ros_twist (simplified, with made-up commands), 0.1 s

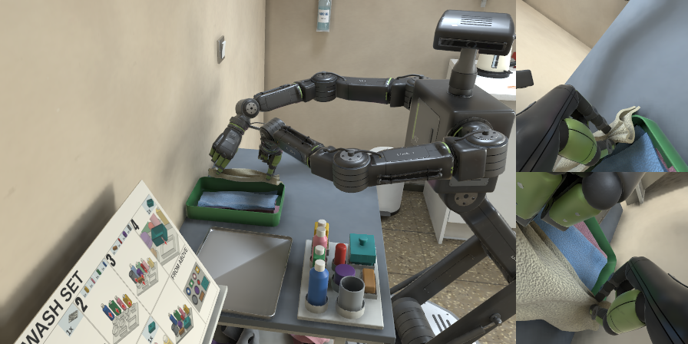R 694 -171 88, 44 -10 -89, 23 97 0, 0, tips 18 37 123, 17 56 125, 7 45 62, -10 43 56, -22 42 51. L 527 -140 87, 19 -4 -98, 23 97 0, 3, tips 14 -29 125, 18 -49 125, 6 -45 63, -10 -43 56, -22 -42 51. Base. Camera 642 1207 818, -5 -88 -47, -100 5 1

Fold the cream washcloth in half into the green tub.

right_twist: {linear: {x: 0.012, y: 0.057, z: -0.027}, angular: {x: 0.00, y: 0.00, z: 0.00}}
right_gripper: {position: 0.000}
right_thumb: {thumb_x: 0.000, thumb_y: 0.000, thumb_z: 0.000}
right_index: {index_x: 0.000, index_y: 0.000, index_z: 0.000}
right_middle: {middle_x: 0.000, middle_y: 0.000, middle_z: 0.000}
right_ring: {ring_x: 0.000, ring_y: 0.000, ring_z: 0.000}
right_little: {little_x: 0.000, little_y: 0.000, little_z: 0.000}
left_twist: {linear: {x: 0.013, y: 0.064, z: -0.026}, angular: {x: 0.00, y: 0.00, z: 0.00}}
left_gripper: {position: 0.000}
left_thumb: {thumb_x: 0.000, thumb_y: 0.000, thumb_z: 0.000}
left_index: {index_x: 0.000, index_y: 0.000, index_z: 0.000}
left_middle: {middle_x: 0.000, middle_y: 0.000, middle_z: 0.000}
left_ring: {ring_x: 0.000, ring_y: 0.000, ring_z: 0.000}
left_little: {little_x: 0.000, little_y: 0.000, little_z: 0.000}
cmd_vel: {linear: {x: 0.000, y: 0.000}, angular: {z: 0.00}}
